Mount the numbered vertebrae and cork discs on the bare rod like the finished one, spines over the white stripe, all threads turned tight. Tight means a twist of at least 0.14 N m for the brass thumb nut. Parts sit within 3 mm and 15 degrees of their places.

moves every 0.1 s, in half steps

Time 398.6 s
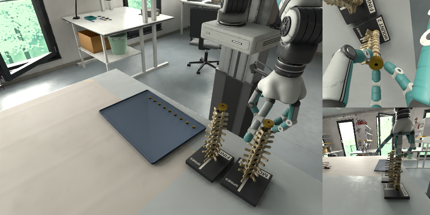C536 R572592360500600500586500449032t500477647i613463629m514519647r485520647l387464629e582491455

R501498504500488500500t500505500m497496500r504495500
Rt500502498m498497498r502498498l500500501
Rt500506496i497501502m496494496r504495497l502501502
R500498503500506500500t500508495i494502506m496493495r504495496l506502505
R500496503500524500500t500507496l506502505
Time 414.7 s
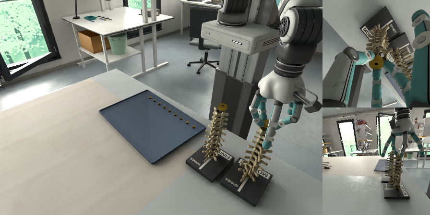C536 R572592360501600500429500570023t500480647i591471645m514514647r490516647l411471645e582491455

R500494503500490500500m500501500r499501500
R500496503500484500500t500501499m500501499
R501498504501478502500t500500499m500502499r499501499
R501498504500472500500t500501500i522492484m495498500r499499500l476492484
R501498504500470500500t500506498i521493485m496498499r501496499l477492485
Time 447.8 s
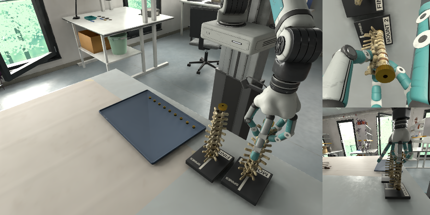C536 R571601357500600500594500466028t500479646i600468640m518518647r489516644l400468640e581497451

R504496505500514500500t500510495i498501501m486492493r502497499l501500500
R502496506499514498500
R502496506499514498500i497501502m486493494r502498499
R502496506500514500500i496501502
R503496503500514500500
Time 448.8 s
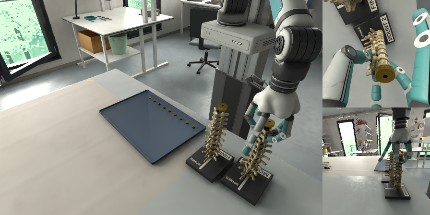C536 R570601358500600500585500447028t500479646i592470644m517519647r489516645l406469644e581497451

R501496504500512500500t501508496i497501501
R501496504500510500500t501507496r502499499
R501498504500510500500t501507496m487494494
R501498504500510500500
R501496504500508500500
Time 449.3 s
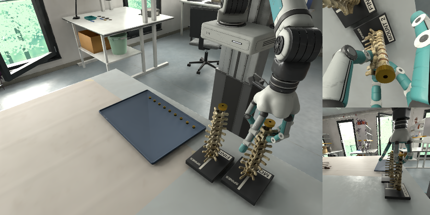C536 R570601358500600500580500440028t500479645i589471645m516519647r488516644l406469644e581497451

R500496503t501508496m487492494r504499499
Rt501509496m487491493r504498498
Rt501508496r505498498
Rt501507496
Rt501506497m488491493r505499498
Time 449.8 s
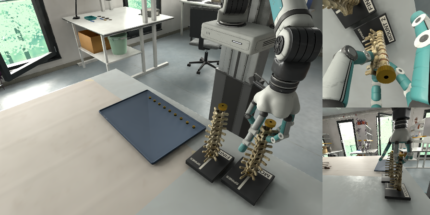C536 R570601358500600500579500439027t500481645i589471645m515520647r488516644l406469644e581497451

Rt501506497
Rt501506497
Rt501505497m489490493
Rt501502500m491492495r503501500
Rt501502500
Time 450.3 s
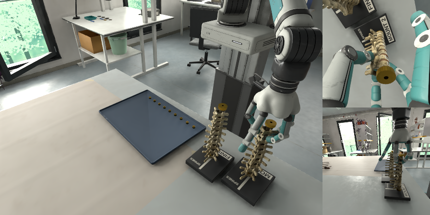C536 R570601358500600500579500439027t500481645i589471645m514521647r488516645l406469644e581497451

Rt501503499m490491494r504501499
Rt501504498m491490494r505500499
Rt501502498m492491494r504501499
Rt501501500m494494497r503501500l496499497
R501498504t501500500m498498499r501500500l498500499
Rm500501500r499500500l499500500
Rt500499500m500501500r500501500
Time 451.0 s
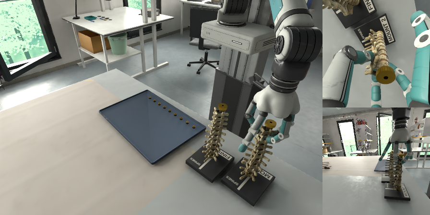C536 R570601358500600500579500439029t500480645i589471645m514522647r487517645l406470644e581497451

Rm500501500r500501500
Rt500498500m500501500r500502500
Rt500494500i506498497m502502499r498504500l496498497
R501498504t500491501i511496494m504505499r495508501l491497494
Rt500488501i516495491m507508499r493510501l490497493
Rt500488501i515495490m508509499r492511501l491497493
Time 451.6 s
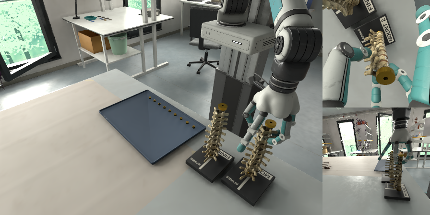C536 R570601358500600500579501439044t500471646i598468640m518527647r482524646l398467639e581497451

Rt500488501i513496491m508508500r492511501l494498495
Rt500490500i509497493m505506500
Rl495498496
Rl490497491
R501494504i501500499l491497492
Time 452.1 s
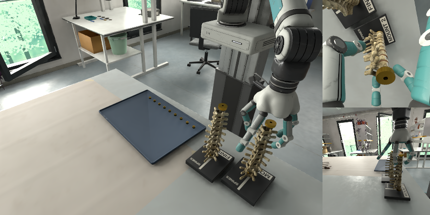C536 R570601358500600500579501439069t500457646i612464630m525535646r475535647l393465635e581496451

R501478504l494498494
R501462504
R500450503i502499498l499500499
R500448503499502498500t500501500m499499500r501498500
R503452503500514500500t500505500m498496500r503496500
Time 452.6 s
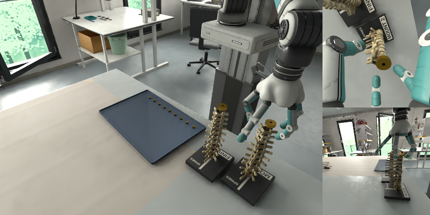C536 R570591358500600500579500438070t500457646i612463630m525535646r475535647l387463629e581493454

R504460502500530500500i501500499
R507474499500552500500t500501500m500499500r501499500
R509482498500570500500t500504499i499501501m497497499r503496499l502500501
R510484499500580500500t500501500i501500499m499500500r501499500l500499500
R509484498500584500500m499499500r501498500l500499500
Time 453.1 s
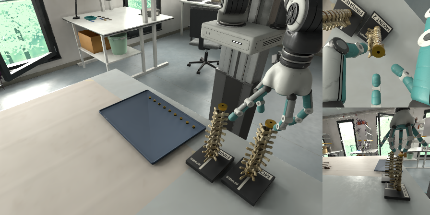C536 R572585357500600500545500411060t500462646i611464631m523532646r478531647l388464630e582491455

R509484498498586501500i503499497r499501500l499500499
R510486499500586500500
R510484499500586500500
R509484498500586500500
R510484497500586500500l498499498
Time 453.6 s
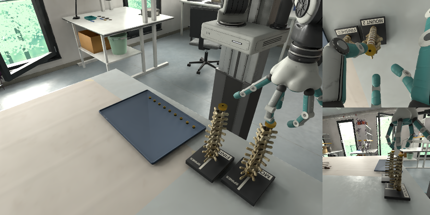C536 R574581356500600501459500409060t500462646i611464631m523531646r477531646l391465633e583492454

R510484499500586500500l498499498
R510484499498586501500
R510484499498586501500l496499496
R512484498499586498500
R510486499499584498500
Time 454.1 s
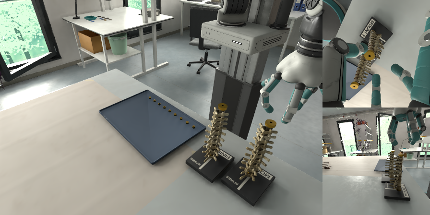C536 R577578354500600500408500460060t500462646i611464631m523531646r477531646l391464633e584492454

R507486499500580500500
R507486499500572500500
R507490499500556500500
R504492502500540500500
R503494503500520500500
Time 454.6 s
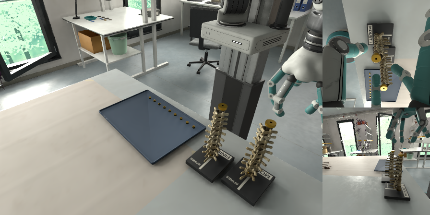C536 R579575353500600501403500526060t500462646i611464631m523531646r477531646l391465633e585493453

R501496504498506501500
hold
hold
R497496503499484498500t500497500m501501500r499502500
R492496499499466498500t500494500m503504500r497505500
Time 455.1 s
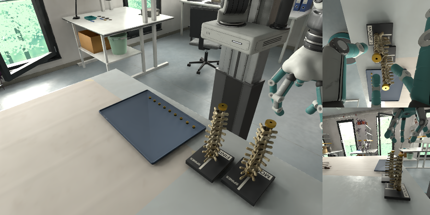C536 R579575353500600500403500524061t500462646i611464631m523531646r477531646l391465633e585492454

R485496497496450498500t500491500m505507500r495507500
R483498496494440500500t500489500m507509500r494509500
R482498497494436500500t500489500m507510500r493509500
R483498496494434500500t500488500m507510500r493510500
R481498495493432501500t500488500m507510500r493510500
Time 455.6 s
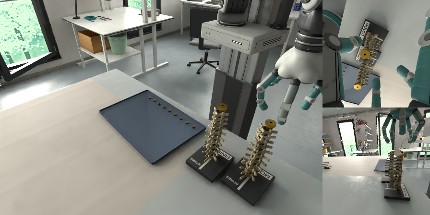C536 R574575351502600496405501470089t500447646i611464631m531543646r469542647l391465633e582492454

R481498495493432501500t500488500m507510500r493510500
R481496495494432502500t500489500m507510500r493510500
R482496494493432504500t500489500m507510500r493510500
R483498496493432504500t500489500m507510500r493510500
R482498497493434504500t500487500m507510500r493510500
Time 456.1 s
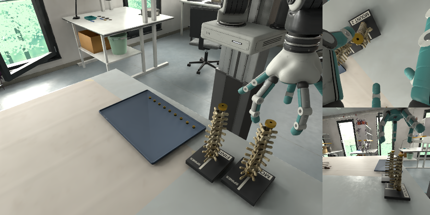C536 R569575348504600492442496419125t500429647i611464631m541557647r459557647l391465633e580493454

R481496495491434505500t500489500m507510500r493510500
R481496495491432505500t500489500m507510500r493510500
R482496497491432505500
R482498497491432505500
R481496495491434508500
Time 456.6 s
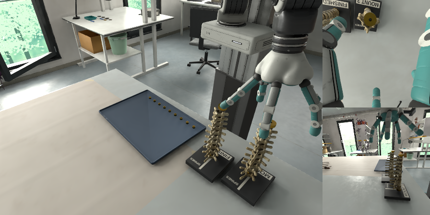C536 R564574346506599488495488401155t500415647i611464631m550569647r450569647l391465633e577493454

R482498494489434509500
R482498494489434509500
R482498497491434508500
R481496495489432509500
R481498495489432509500
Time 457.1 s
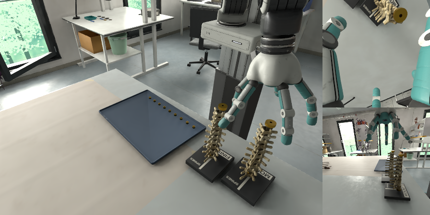C536 R559574344508598483555481419156t500414647i612464630m550570647r450570647l391465633e574495454

R483498496489434512500
R483498496489434512500
R481496495489434512500
R481496495488434513500
R483496496488434513500
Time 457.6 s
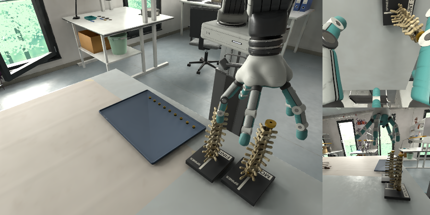C536 R553574341510597478596485476156t500414647i612464630m550570647r450570647l391465633e571496453

R482496497488436513500
R482498497488438513500
R482498497488440513500
R486498496489448512500
R490500498492460509500
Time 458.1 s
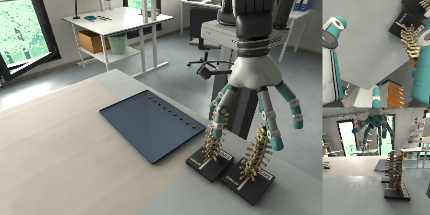C536 R548574339512596474595497532156t500414647i612464630m550570647r450570647l391465633e568498453

R496520501494478505500
R498542504
R500562506
R501574504
R501582504
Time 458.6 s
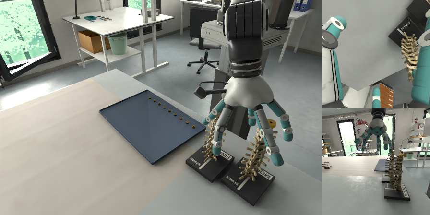C536 R548587339513595473591500542156t500414647i612464630m550570647r450570647l391465633e567502451

R501580504
R501580504
R502580506
R502580506
R503578503
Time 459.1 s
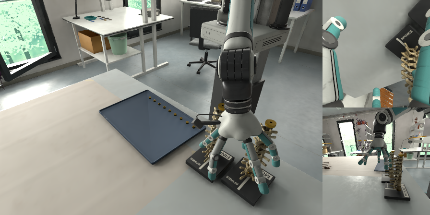C536 R548610339513595473591499541156t500414647i612464630m550570647r450570647l391465633e566511447

R503578503
R501576504
R501564504
R502552506
R504538507
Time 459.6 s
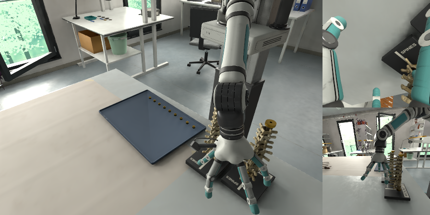C536 R548628339513595473591499542156t500414647i612464630m550570647r450570647l391465633e565523444

R505530506
R505528506
R505528506
R504526507
R504522507
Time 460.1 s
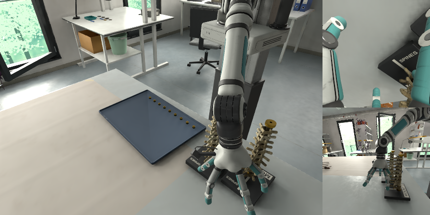C536 R549638340513595473591500541156t500414647i612464630m550570647r450570647l391465633e565528443

R504512505
hold
R501498504
hold
hold
R500496500
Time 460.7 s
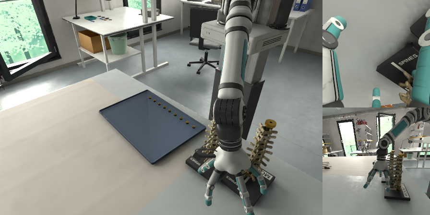C536 R549641340513595473591500541156t500414647i612464630m550570647r450570647l391465633e566529443

R502496496
R502498496501500502500
R502496496
R502496496
R503498497
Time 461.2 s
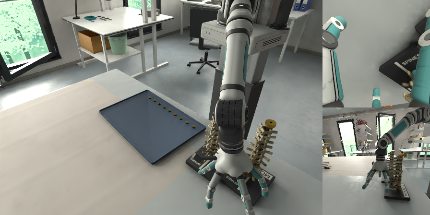C536 R550640338512596474591500541156t500414647i612464630m550570647r450570647l391465633e566531442

R503498497
R503496497
R503496497
R505496496m499499500
R505496496
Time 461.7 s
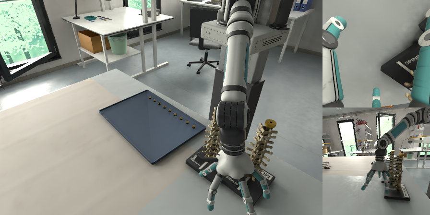C536 R550640337512596474591500542158t500414647i612464630m554570646r450570647l391465633e566534442

R505498496m496499501
R503498497
R503496497m493498502
R505496496m492498502
R505496496m491497503
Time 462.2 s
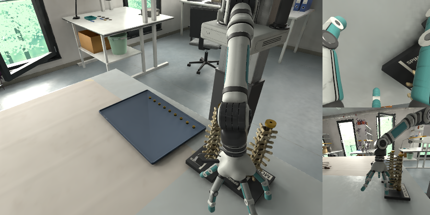C536 R551641336512596474591500543158t500414647i612464630m556571645r450570647l391465633e567536441

R505496496m489497503
R505498496
R505498496m487496504
Rm486495504
Rm485495504
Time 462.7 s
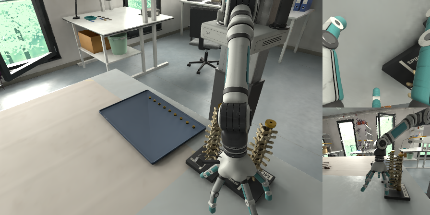C536 R551641335512596475590500543158t500414647i612464630m557571645r450570647l391465633e567537441

R503496497m483494505
Rm482494505
Rm481494505
Rm481494505
Rm480494504
Rm482494503
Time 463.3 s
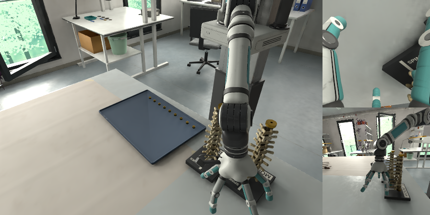C536 R551641335512596475590500543156t500414647i612464630m549570647r450570647l391465633e567537441

hold
Rm488494502
Rm490496502
Rm492498501
Rm497498501
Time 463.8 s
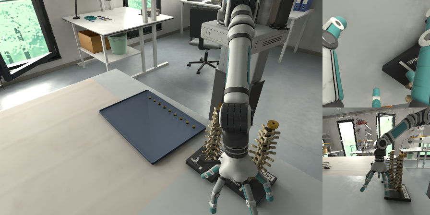C536 R551640335512596474591500542151t500415647i612464630m539568648r450570647l391465633e567537441

Rm501498501
R498498507m503499501
R493498516m504500500
R489498525m507502499
R488496526m508502498
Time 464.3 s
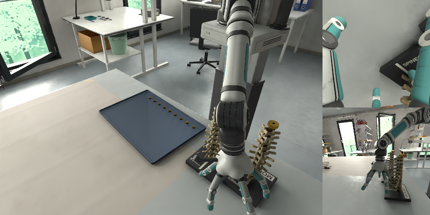C536 R550641338512596473591500541152t500415647i612464630m545568649r450570647l391465633e566533442

R491496521m507502498
R496496511
hold
hold
R500482503t500503500i501499499m499499500r500499500
R498466501t500506500m497496500r502496500
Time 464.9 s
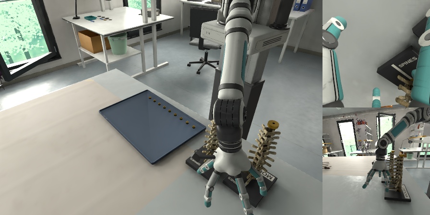C536 R549640339512596474591500541155t500415647i612464630m550569647r450570647l391465633e566530442

R498456501t500509500m495494500r504493500
R498454501t500510500i501500499m494492500r506492500
R498448501t500508500m494492500r506491500
R497446503t500506500m494491500r506492500
R500444503t500504500m494491500r506491500
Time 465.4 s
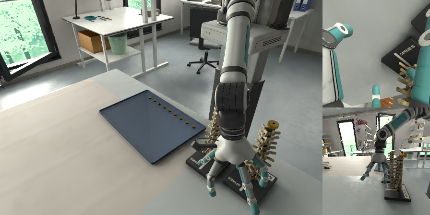C536 R548628339512596473591500541131t500427647i612464630m543559647r456560647l391465633e566521444

R500444503t500505500m494491500r506492500
R500444503t500506500m494491500r506491500
R500444503t500507500m493491500r507491500
R501444504t500508500m493491500r507491500
R501444504t500508500m493491500r507491500
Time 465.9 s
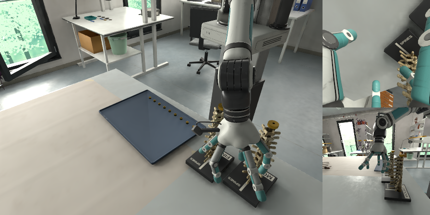C536 R548613339512596473591500541101t500437647i611464631m533545647r466546647l391465633e566513446

R500444503t500508500m493491500r507491500
R500444503t500508500m493490500r507491500
R500444503t500508500m493490500r507490500
R501444504t500509500m493490500r507490500
R501444504t500511500m493490500r507490500
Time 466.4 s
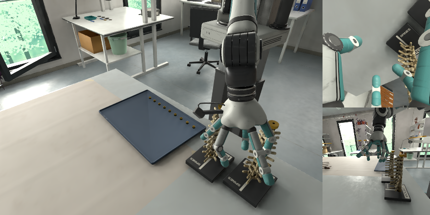C536 R548598338512596473591500541071t500449647i611464631m523532647r476533647l391465633e567506449

R504444505t500511500r507490500
R505444506502502499500t500512499m496495499r504495499
R511446509503502500500t500511499m497496499r503495499
R517450514506504500500t500512500
R525458521507506502500t500502499m498497499r502497499
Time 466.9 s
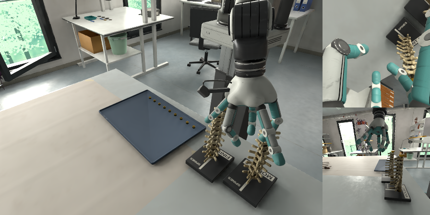C536 R550584340512596475592499539045t500467646i611464631m517523646r483523646l391465633e569500452

R531468524510508502500t500508496i499500500m494491496r507491496l498499499
R533474527510508502500t500501500i502499498m500500501r501500500l496499496
R534482528511510504500t500502501m501501501
R537488529511510504500t500500502r497504502
R537492529513510502500t500501500i502500498m499499499r500499500l499500499
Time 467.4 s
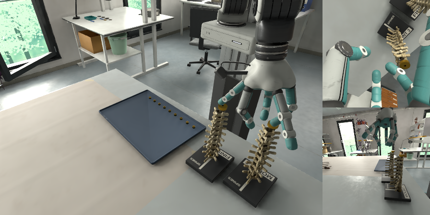C536 R559578346507598484595499531039t500470646i612463630m516522646r485522646l388464629e574493455

R539492530513510502500t500508497i498501502m495494497r504494497l504501504
R539494530511510504500t500499500i500500499m500501500r499501500l500499500
R539494530511510504500t500500501i502499498l499500499
R537494529511510504500t500497502m503504502r497504502
R536496530511510504500i504499496l499500499
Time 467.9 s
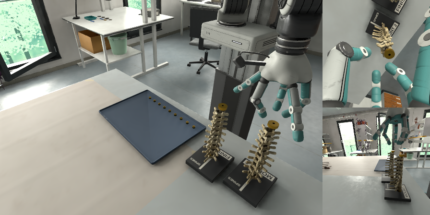C536 R569577354503600494598499522038t500472646i611464631m515522646r484522646l388464630e580489456

R533500527510508505500i502500498
R529508522508506504500i501500499
R519518516506504500500i502499498
R508524509503502500500
R502524506i502499498
